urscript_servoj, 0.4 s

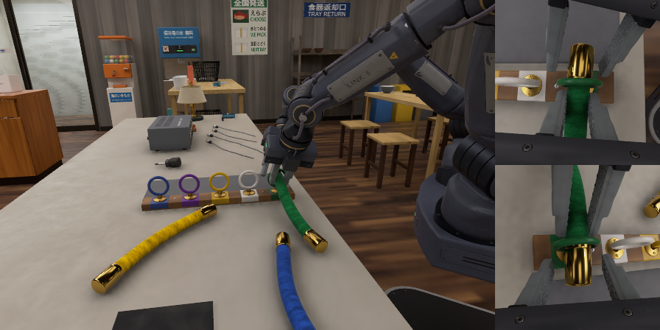R joints -35 63 -1 63 23 48 66, 509 240 51, -4 61 -79, 73 56 39, 54. L joints 37 16 25 110 -6 32 109, 480 279 60, 40 -28 -87, -80 -58 -17, 23. Torso joints 357. Camera 184 909 341, 49 -80 -33, -86 -52 -2
servoj([-0.6101, 1.0971, -0.0201, 1.0983, 0.4038, 0.8440, 1.1597]) # right
rq_move(129) # right
servoj([0.6400, 0.2782, 0.4305, 1.9185, -0.0988, 0.5647, 1.9063]) # left
rq_move(201) # left
set_torso([0.357])

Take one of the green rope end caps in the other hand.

servoj([-0.6099, 1.0977, -0.0209, 1.0965, 0.4032, 0.8466, 1.1607]) # right
rq_move(222) # right
servoj([0.6383, 0.2787, 0.4300, 1.9186, -0.0993, 0.5638, 1.9078]) # left
rq_move(255) # left
